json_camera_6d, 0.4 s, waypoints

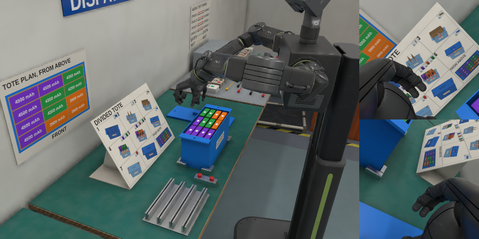R 107 -98 1732, -2 89 46, -61 36 -70, 36, tips 13 14 105, 19 63 106, 5 64 105, -8 34 55, -18 32 50. L 25 -64 1246, -2 88 48, 86 26 -43, 35, tips 12 -15 104, 20 -63 105, 5 -63 105, -8 -34 55, -18 -33 50. Base. Camera 839, 2 -88 -47
{"right": {"position": [0.107, -0.098, 1.732], "rotation": [0.789, 0.295, -0.539, -0.614, 0.356, -0.704], "gripper": 0.036, "thumb": [0.013, 0.014, 0.105], "index": [0.019, 0.063, 0.106], "middle": [0.005, 0.064, 0.105], "ring": [-0.008, 0.034, 0.055], "little": [-0.018, 0.032, 0.050]}, "left": {"position": [0.025, -0.064, 1.246], "rotation": [0.501, -0.401, 0.766, 0.865, 0.256, -0.432], "gripper": 0.035, "thumb": [0.012, -0.015, 0.104], "index": [0.020, -0.063, 0.105], "middle": [0.005, -0.063, 0.105], "ring": [-0.008, -0.034, 0.055], "little": [-0.018, -0.033, 0.050]}, "base": [0.000, 0.000, 0.000]}

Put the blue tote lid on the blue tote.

{"right": {"position": [0.114, -0.073, 1.769], "rotation": [0.911, 0.207, -0.357, -0.412, 0.418, -0.809], "gripper": 0.037, "thumb": [0.013, 0.015, 0.105], "index": [0.019, 0.063, 0.106], "middle": [0.005, 0.064, 0.105], "ring": [-0.008, 0.034, 0.055], "little": [-0.017, 0.032, 0.048]}, "left": {"position": [0.012, -0.086, 1.182], "rotation": [0.557, -0.380, 0.738, 0.830, 0.273, -0.486], "gripper": 0.035, "thumb": [0.013, -0.015, 0.104], "index": [0.020, -0.063, 0.105], "middle": [0.005, -0.063, 0.105], "ring": [-0.008, -0.034, 0.054], "little": [-0.017, -0.032, 0.049]}, "base": [0.000, 0.001, -0.001]}
